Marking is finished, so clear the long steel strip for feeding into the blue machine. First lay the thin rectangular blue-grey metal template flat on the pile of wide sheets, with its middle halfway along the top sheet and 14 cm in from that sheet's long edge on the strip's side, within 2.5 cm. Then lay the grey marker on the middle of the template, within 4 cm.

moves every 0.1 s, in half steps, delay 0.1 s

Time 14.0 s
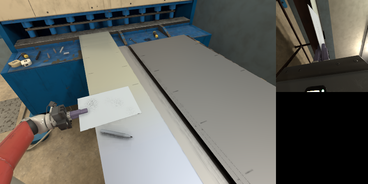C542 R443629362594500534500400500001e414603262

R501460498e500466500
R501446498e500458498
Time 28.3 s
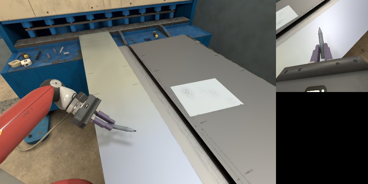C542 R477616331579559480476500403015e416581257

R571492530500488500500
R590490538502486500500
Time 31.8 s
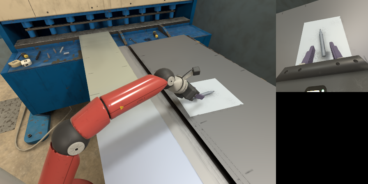C542 R567616375576558529536500407051e453594308

R436450473
R431452470
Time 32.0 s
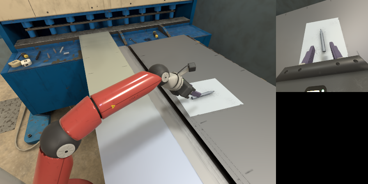C542 R561610372576558529536500407051e448591305

R427452471
R431456472
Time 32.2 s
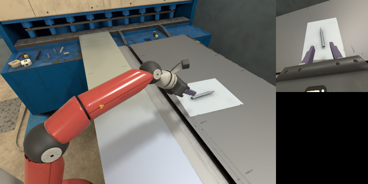C542 R553605369576558529536500407051e442588301

R456472482
hold
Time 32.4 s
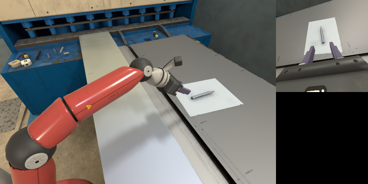C542 R547601367576558529536500407051e437585296

hold
hold
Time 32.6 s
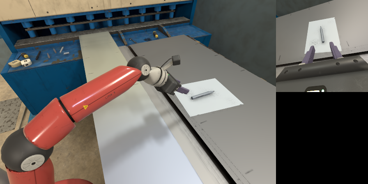C542 R546601367576559529536500407051e436584295

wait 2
R497496497
R497494497
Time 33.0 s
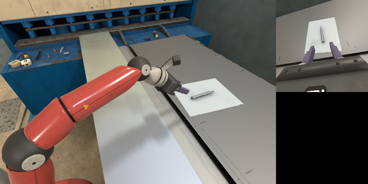C542 R546601367576559529536500407051e436584295

hold
hold
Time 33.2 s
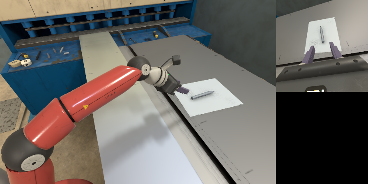C542 R546601367576559529536500407051e436584295

hold
hold
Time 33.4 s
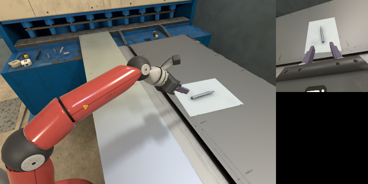C542 R546600367576559529536500407051e436584295

hold
hold
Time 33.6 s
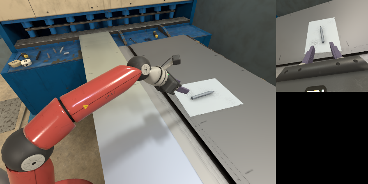C542 R546600367576559529536500407051e436584295

hold
hold
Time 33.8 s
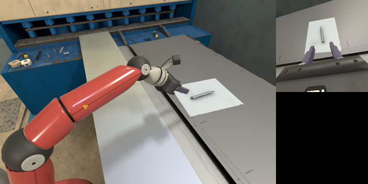C542 R546600367576559529536500407051e436584295

hold
hold
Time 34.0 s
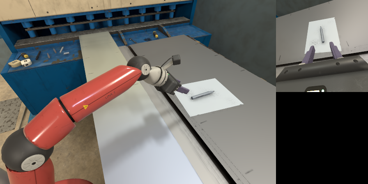C542 R546600367576559529536500407051e436584295

done
